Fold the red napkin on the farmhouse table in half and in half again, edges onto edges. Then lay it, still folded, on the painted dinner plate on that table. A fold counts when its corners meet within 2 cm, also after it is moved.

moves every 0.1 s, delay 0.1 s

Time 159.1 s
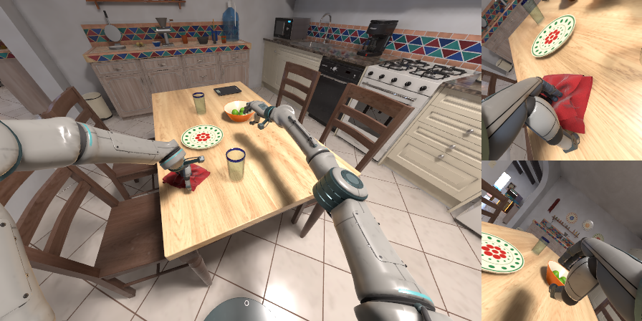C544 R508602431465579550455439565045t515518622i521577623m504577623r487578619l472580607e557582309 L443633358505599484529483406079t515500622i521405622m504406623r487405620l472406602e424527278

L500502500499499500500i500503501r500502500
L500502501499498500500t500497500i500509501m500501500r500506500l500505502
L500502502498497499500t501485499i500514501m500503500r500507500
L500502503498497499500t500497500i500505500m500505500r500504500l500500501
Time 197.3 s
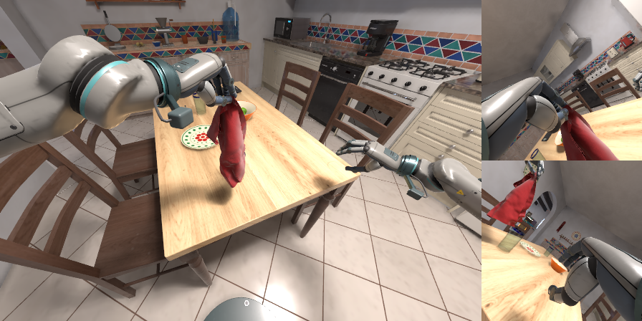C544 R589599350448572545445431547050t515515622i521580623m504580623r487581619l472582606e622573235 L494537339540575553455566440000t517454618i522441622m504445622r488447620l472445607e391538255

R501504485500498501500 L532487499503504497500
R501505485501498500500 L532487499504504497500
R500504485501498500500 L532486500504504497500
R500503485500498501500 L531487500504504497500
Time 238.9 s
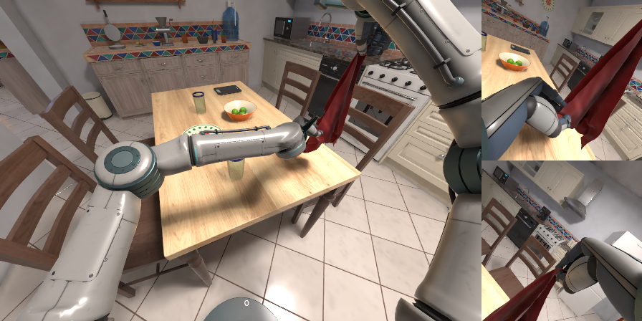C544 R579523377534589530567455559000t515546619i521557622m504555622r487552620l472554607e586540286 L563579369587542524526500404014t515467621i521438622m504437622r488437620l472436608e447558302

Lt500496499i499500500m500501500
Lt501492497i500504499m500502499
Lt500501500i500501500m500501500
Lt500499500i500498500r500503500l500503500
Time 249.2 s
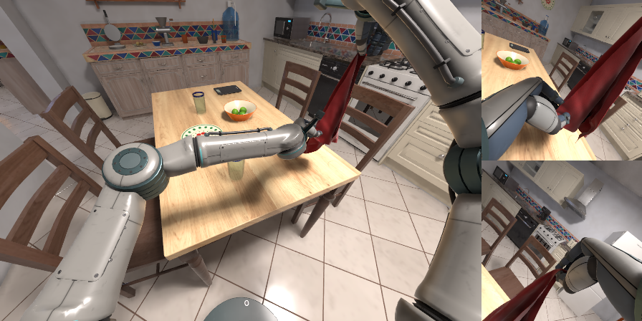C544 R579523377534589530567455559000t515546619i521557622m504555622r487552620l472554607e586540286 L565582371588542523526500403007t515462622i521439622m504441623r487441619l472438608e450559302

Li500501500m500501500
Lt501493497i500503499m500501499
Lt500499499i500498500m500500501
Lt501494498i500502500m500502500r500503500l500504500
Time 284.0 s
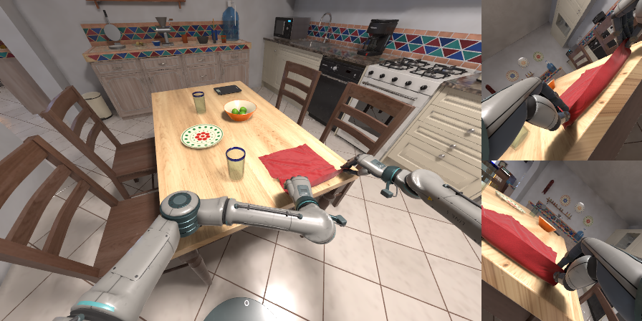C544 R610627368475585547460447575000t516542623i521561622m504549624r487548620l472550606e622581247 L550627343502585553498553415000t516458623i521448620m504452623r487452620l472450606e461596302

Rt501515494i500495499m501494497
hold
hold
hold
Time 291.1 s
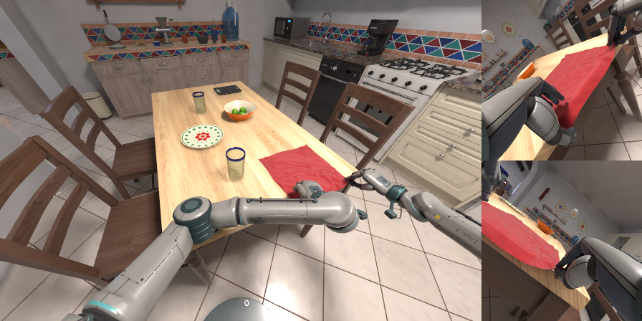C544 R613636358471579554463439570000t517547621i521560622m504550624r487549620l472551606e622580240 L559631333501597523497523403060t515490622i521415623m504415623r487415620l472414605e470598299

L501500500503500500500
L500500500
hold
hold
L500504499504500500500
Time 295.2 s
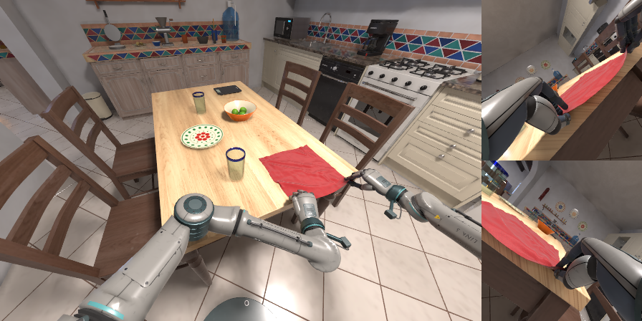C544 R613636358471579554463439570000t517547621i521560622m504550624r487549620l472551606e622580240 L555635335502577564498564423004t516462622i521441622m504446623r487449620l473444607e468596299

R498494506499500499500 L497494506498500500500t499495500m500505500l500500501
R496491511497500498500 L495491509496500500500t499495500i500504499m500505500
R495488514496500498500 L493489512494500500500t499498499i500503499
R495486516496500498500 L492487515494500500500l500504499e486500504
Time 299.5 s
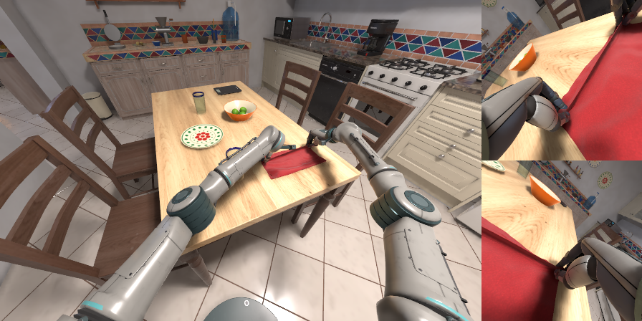C544 R588633414494598520473479594000t517547621i521560622m504549624r487549620l472551606e589586297 L528633390500600500502500400000t516459622i520447620m504451624r487452620l472450606e469590301

L500500500
hold
hold
R501499501
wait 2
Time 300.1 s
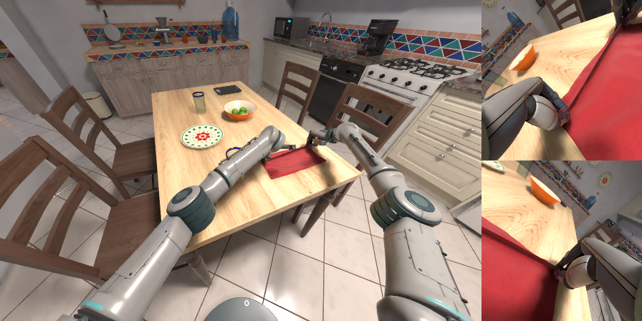C544 R588633414494598520473479594000t518547621i521560622m504549624r487549620l472551606e589586297 L528633390500600500502500400000t516459622i520447620m504451624r487452620l472450606e469590301

hold
L499500502
R500500500 L498500503
L498500504
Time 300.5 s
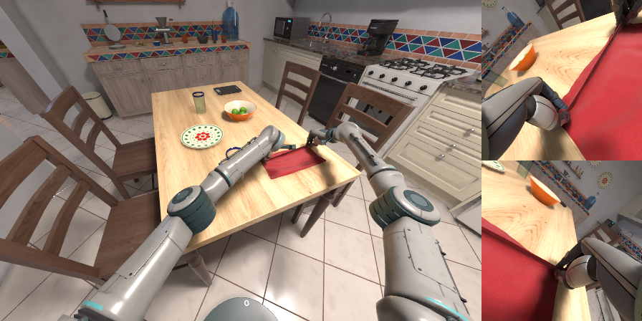C544 R588633414494598520473479594000t518547621i521560622m504549624r487549620l472551606e589586297 L527633391500600500502500400000t516459622i520447620m504451624r487452620l472450606e469589301

R500500501l502498500 L499500504
R500500502t499505497i500497499m500498498r500503500l501502501 L499500504t500492496i500503499m500501498r500497500l500497501
R499500503t498496499m500505499r500507501l500507501 L499500504t500498498i501499500m500495499r500493500l499494501
R498500503t497485501i500503501m500513500r500514500l499515502 L499500504t499509500i501490503m500486500r500486500l499486502
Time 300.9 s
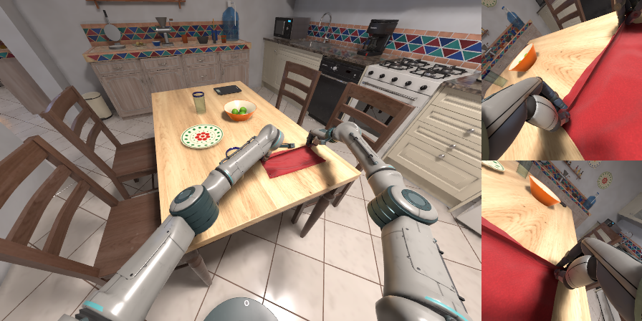C544 R588633415494598520473479594000t518547621i521560622m504550623r487552620l473553607e588586298 L527633393500600500502500400000t516459622i521446621m504450623r487449620l472447607e471588300

R498499503t497488501i500499500r500507500l500509501 L500500503t499506500i500494501m500490500r500491500l501493501
R499499503t498483501i500507501m500513499r500511499l500508500 L499499502t499513501i500488502m500487500r501488500l501491500
R500499503t500493500i500503500m500505499r500505499l500506500 L499499502t500506500i500495501m500494500r500494500l500493500
R499499503t500491500i500508500m500507499r500508499l500510500 L499499503t500509500i500491501m500491500r500492499l501492500
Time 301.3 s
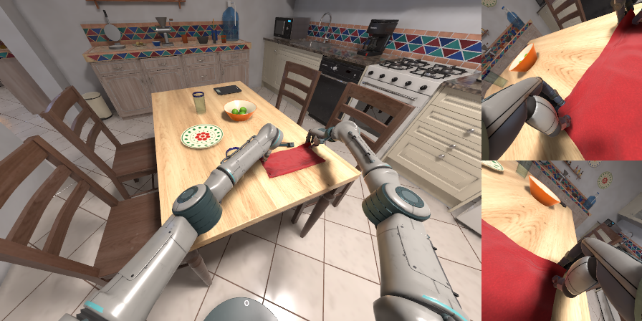C544 R587633416494598520473479594020t515530622i521565623m504565623r487564619l472565608e585586300 L526633394500600500502500400020t515470622i521435623m504435623r488435620l472435608e473587299

R499499502t500497500i500504500m500503500r500505500l500506500 L500500503t500504500i500496500m500496500l500493500
R499500502t500494500i500507500m500506500r500508500l500507500 L500499502t500507500i500494500m500494500r500493500l500492499
R500499502t500495500i500505500m500505500 L500499502t500504500i500497500m500497500l500495500
R499494502t500492500i500508500m500509500r500508500l500508499 L500495502t500508500i500492500m500492500r500491500l500492499
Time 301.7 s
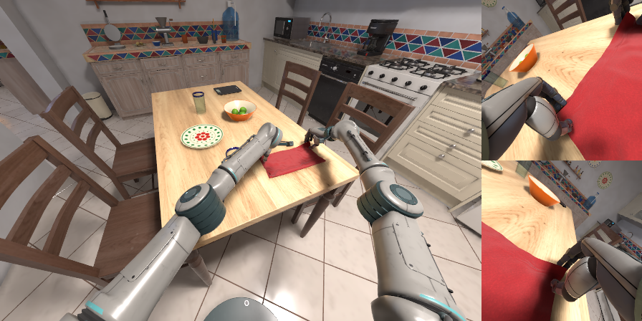C544 R587632417494598520473479594032t515524622i521571623m504571623r487572619l472574608e582585301 L526632395500600500502500400033t515476622i521429623m504429623r487428619l472426608e476585298

R500489500m500506500r500506500 L500489500
R500484499m500504500 L500483499501500500500
R499481498500498500500t500495500i500504500m500504500r500504500l500504499 L501480499503500500500t501504500i500497500m500497500r500498500l500497499
R498483494501494500500m500503500 L506482495507501500500t501504500i500497500m500497500r500497500l500497499
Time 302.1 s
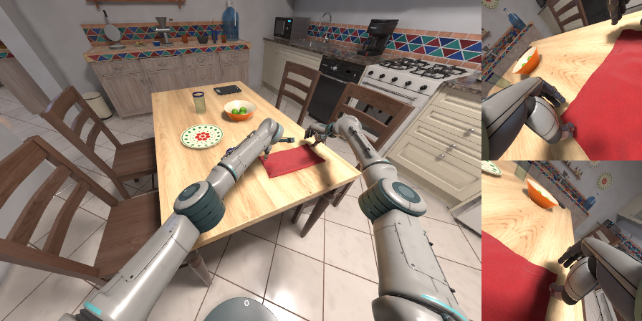C544 R587626417494598520472479594045t515518622i521577623m504578623r487578619l472580607e583583301 L527626395500600502502502400045t515482622i521422623m504422623r487422619l472420607e473583300

R498489490501490500500 L510487491511501500500r500498500
R497493487501487501500 L514492487514501500500
R496495485501485501500 L516494486516502500500l500501500
R496496485502485501500 L516495486517503500500
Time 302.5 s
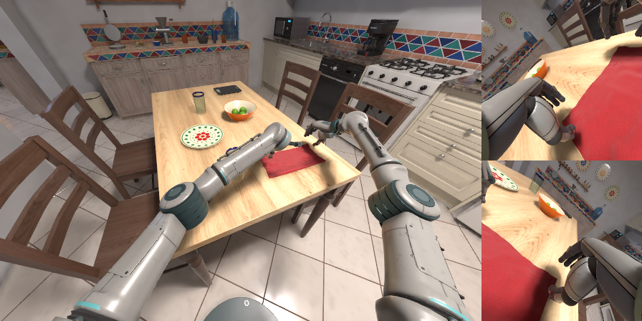C544 R585622411490597520455478587050t515515622i521580623m504580623r487580619l472582606e588582298 L532621391500597522500522403050t515485622i521420623m504420623r487420619l472418606e462590303

R496496486501486501500 L516496486516502499500
R497497488501489500500 L513496489513502499500
R497498492501492500500 L509497492509501500500
R499499496500495501500 L505499496
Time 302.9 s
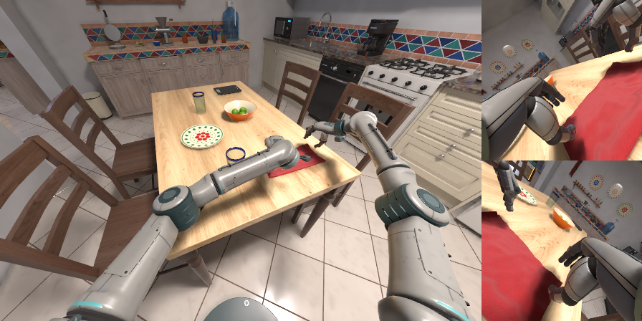C544 R584620407486597520441476577050t515515622i521580623m504580623r487580619l472582606e591583297 L538619387501591541497541409051t515485622i521420623m504420623r487420619l472419606e458593303

L502500499501500500500
hold
hold
R500504499e501506498 L499504499
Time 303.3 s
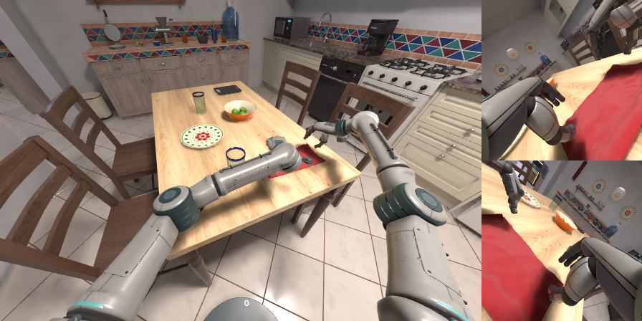C544 R584620406484597519440475576050t515515622i521580623m504580623r487580619l472582606e590583297 L538619386501591542497542409051t515485622i521420623m504420623r487420619l472419606e458593303

R499509498 L499509499
R499516497 L498515500
R499520497 L497519499
R500520497 L497520499
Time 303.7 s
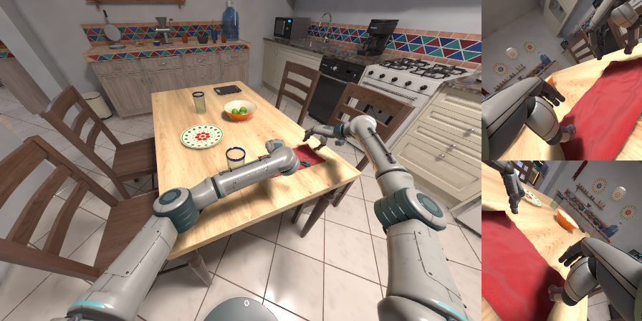C544 R583626405485597519440475576050t515515622i521580623m504580623r487580619l472582606e592587296 L537625386501591542497542409051t515485622i521420623m504420623r487420619l472419606e457595303

R500517498 L498517499
R499514499 L499514499
R499510499 L500510499
R500507500 L500507500
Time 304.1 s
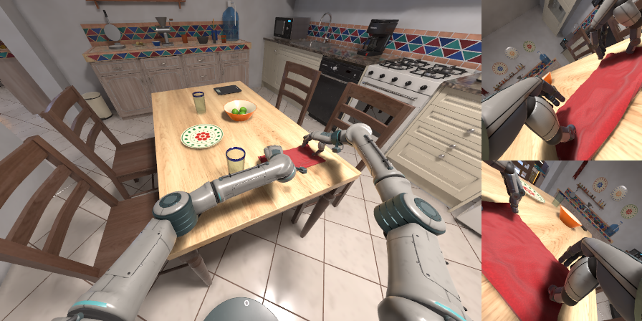C544 R583632404485597519440475576050t515515622i521580623m504580623r487580619l472582606e592589295 L537631385501591542497542409049t515484622i521420623m504420623r487420619l472419606e457598302

L500506500
R500503501
Lt500504501
hold
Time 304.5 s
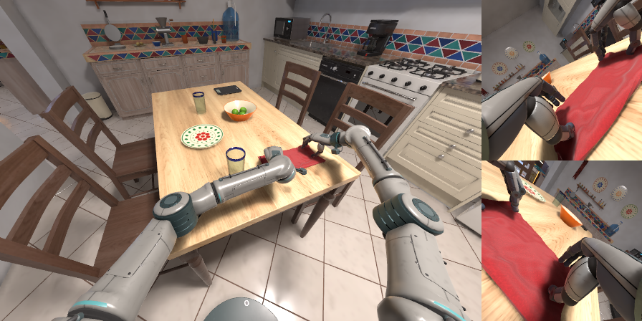C543 R583633405485597519440475576050t515515622i521580623m504580623r487580619l472582606e592590295 L537631385502591542497542409047t515482621i521420623m504420623r487420619l472419606e457598302

Lt500506501
Rt501500500
Lt500507502
hold
R500502502 Lt500508502
hold
Lt500509501
Lt500510501
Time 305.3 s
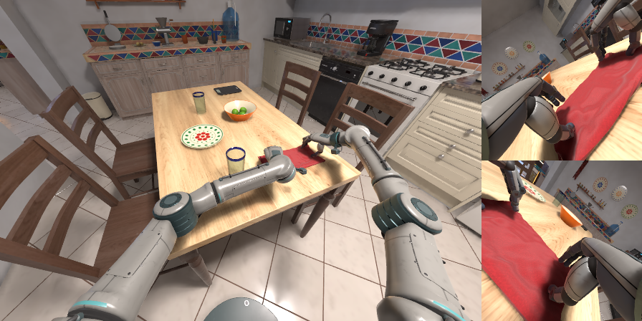C543 R583634405485597519440475576049t516516622i521580623m504580623r487580619l472582606e591590296 L537631386502591542497542409048t515483622i521420623m504420623r487420619l472419606e457598302

hold
R501503501 Lt500511501
R501505501t499500500
R500505501 L500506501t499511500
R500505501t499499501 Lt499511500
Lt499512500
hold
Rt500498501
hold
R501505499500501500500t499497500 L499505502500501500500t500509500
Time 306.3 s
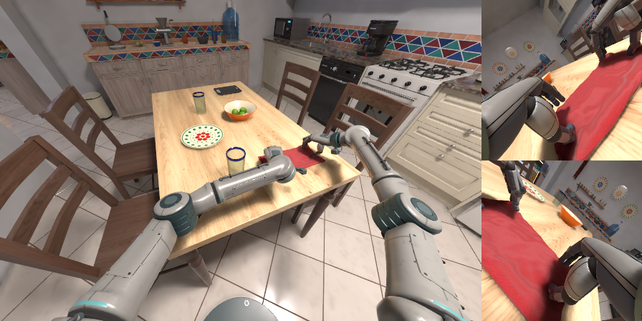C543 R583634405485597519440476576048t515516622i521580623m504580623r487580619l472582606e591590296 L537631386502591542497542409049t515484621i521420623m504420623r487420619l472419606e457598303

R501505496 L498504503t500508500
R501505491500502500500 L497504504500502500500t500506499
R502505486500503500500t501495501 L496504505500503501500t499505499
R502505480499504500500t502494501e526505474 L493504508500504501500e493506499
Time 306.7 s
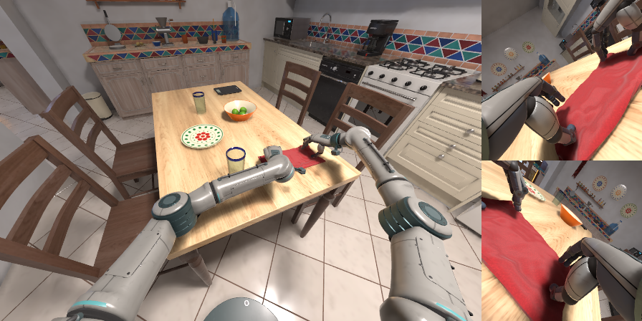C543 R583634402486597520442476578046t513518621i521580623m504580623r487580619l472582606e599590290 L536631386503591542495542410052t517486620i521420623m504420623r487420619l472419606e455598302

R501505475499505501500t502493501 L493503510500505500500t498505500
R500505472499506501500t502492501 L494503512500505500500t498505500
R498505469499506501500t502491501 L495503513501506500500t498504500
R495506468500506501500 L497503514501506500500t497504500
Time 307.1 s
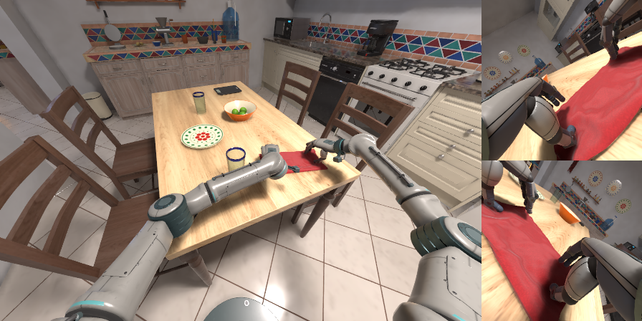C543 R584634391487597521448476582047t514517622i521580623m504580623r487580619l472582606e610590276 L534631390506591542488542410054t516489619i521420623m504420623r487420619l472419606e452600302

R493506469500506500500t502492501 L498504514500506500500
R492507469499506500500t503492501 L501504514500507500500
R490507471499506501500t503491501 L503504514500507500500
R488507471499506501500 L505504514500506500500
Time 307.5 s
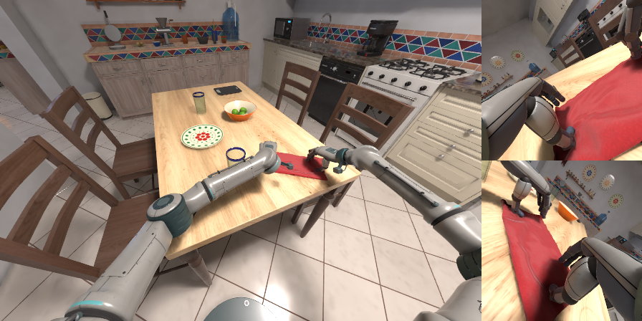C543 R581633378490597522456475587048t514517621i521580623m504580623r487580619l472582606e618585263 L534631396510591541479542412054t514489619i521420623m504420623r487420619l472419606e454600303

R487507473499506501500 L507504513501506500500
R486508474499506501500t503492501 L509504512501506500500t500503501
R484508475498506501500 L511504512500506500500
R482508476498506501500t504492501 L513504510500507500500
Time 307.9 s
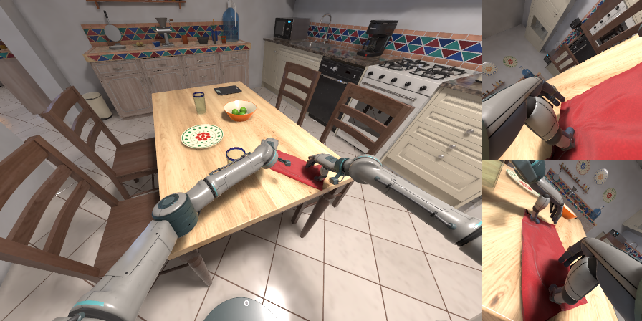C543 R576633367492597523465475590048t514517621i521580623m504580623r487580619l472582606e620582254 L538631400514591540471542414055t513490619i521420623m504420623r487420619l472419606e459598302

R482508478499506501500t504493501 L514504509501507500500t501504501
R482507481500506500500t504493500 L514504508501506500500t502504501
R482507484500506500500t504493500 L515505506500505500500
R485507488499505501500 L514505505500504500500
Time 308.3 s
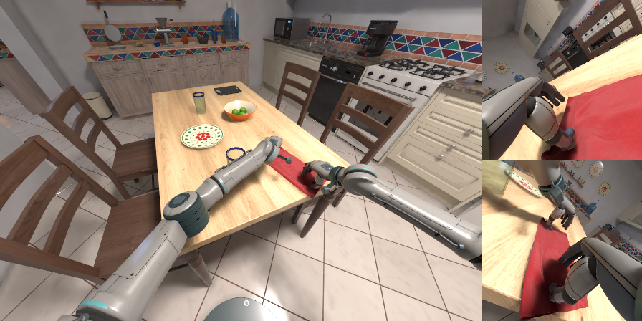C543 R568633358494597524473475593047t516518620i521580623m504580623r487580619l472582606e621581250 L543631403517591538463542417055t512490619i521420623m504420623r487420619l472419606e468595301

R488507491499503501500t503494500 L511505504501503500500t503504501
R492506494t503495500 L507505503501502499500
R495506496500501500500t502494500 L505505502500501499500t504504501
Rt502493501
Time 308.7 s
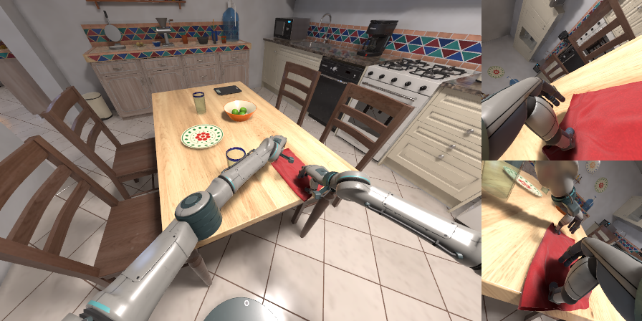C543 R564634355495597524477476594046t517519619i521580623m504580623r487580619l472582606e621581250 L547631404519591538459542419055t513490619i521420623m504420623r487420619l472419606e474592299

Rt501493501
Rt501492501 Lt504505501
Rt500492501 Lt504505500
hold
Rt500492501
Rt499492501 Lt503505501
Rt499491501 Lt502506501
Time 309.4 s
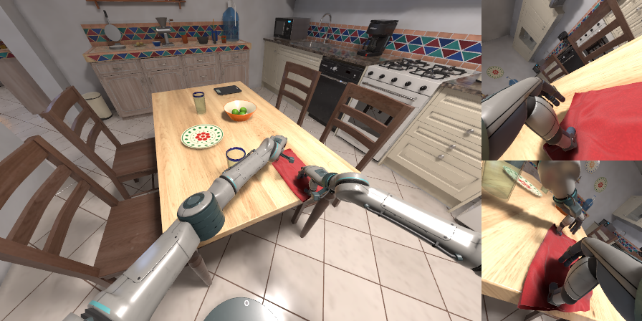C543 R563634355495597524478476594048t517517617i521580623m504580623r487580619l472582606e621581250 L548631404519591538459542419055t515490618i521420623m504420623r487420619l472419606e475592298

R500504500
Rt498491501
hold
hold
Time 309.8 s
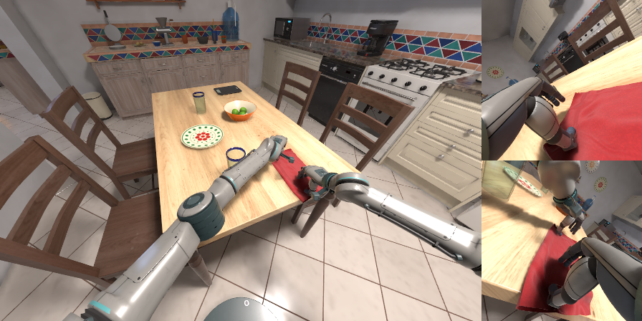C543 R563634355495597524478476594050t516514617i521580623m504580623r487580619l472582606e621581250 L548631404519591538459542419055t515490619i521420623m504420623r487420619l472419606e475592298

Rt498492501 Lt501507500
Rt498491501
hold
Rt498491501 Lt500508501
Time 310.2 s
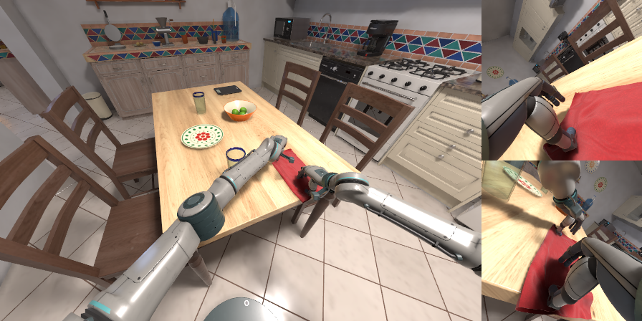C543 R563634355495597524478476594052t516513617i521580623m504580623r487580619l472582606e621581250 L548631404519591538459542419056t515491618i521420623m504420623r487420619l472419606e475592298

Rt498491501
hold
hold
Lt500508500
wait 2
Lt499509501
Lt500506501
Lt499509501
Lt500506500
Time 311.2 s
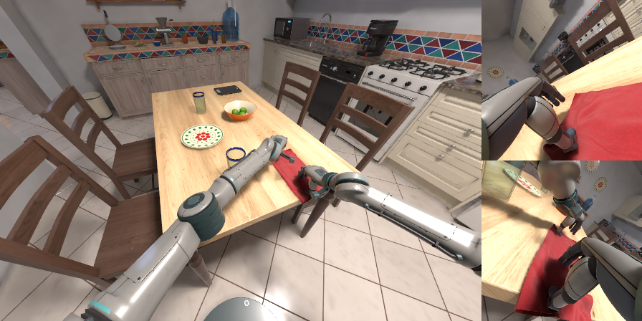C543 R563634355495597524478476594053t515512618i521580623m504580623r487580619l472582606e621581250 L548631404519591538459542419057t515491618i521420623m504420623r487420619l472419606e475592298

Lt499508500
Lt500506500
Lt499508501
Lt500506500
Lt499508501
Lt500506500
Lt499508500
Lt500506500
Lt499508501
R501506499 L500505500t499506500
R502506497 L501504499t499508501
R503506496 L501505498t500506500e493501503
R503505496 L502505497t500508500e492500503
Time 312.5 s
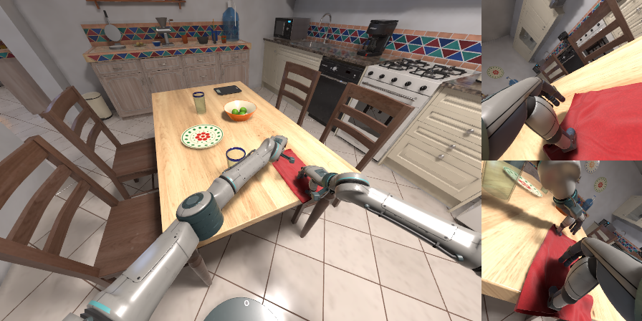C543 R564634354495597524478476594052t515512618i521580623m504580623r487580619l472582606e622581249 L548631403519591538459542419057t514491618i521420623m504420623r487420619l472419606e473592299

R503505496 L501505498t501506500
R502503498 L501505499t501509501
R501500499 L501505500t502506501
R502494500 Lt501509501
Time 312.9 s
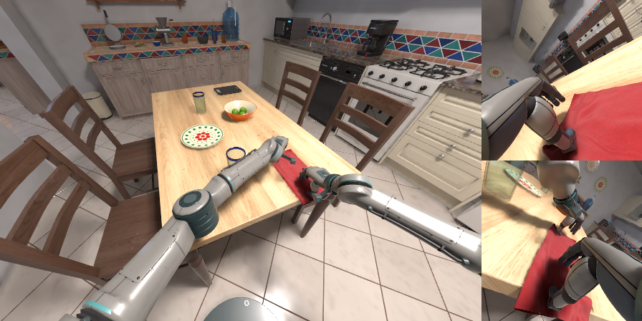C543 R564633352495597524478476594054t514511618i521580623m504580623r487580619l472582606e622580247 L549631402519591538459542419057t513491618i521420623m504420623r487420619l472419606e471592300

R503487500499500500500t499493500 Lt502506500
R507485501497498500500t500502502 Lt502508501
R514488502495495498500t501507503 Lt503506500
R521493503494494497500t502511503 Lt503508501
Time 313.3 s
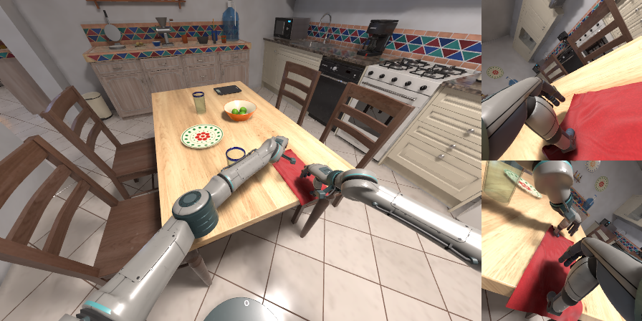C543 R566628352495598520476479595059t513506619i521580623m504580623r487580619l472582606e622579246 L549631402519591538459542419057t513491618i521420623m504420623r487420619l472419606e471592300

R525496503492493497500t502509501 Lt503506500
R526497503491492497500t501504501 Lt503508501
R526498503491492497500 Lt503506500
R526499503491492497500 Lt503508501
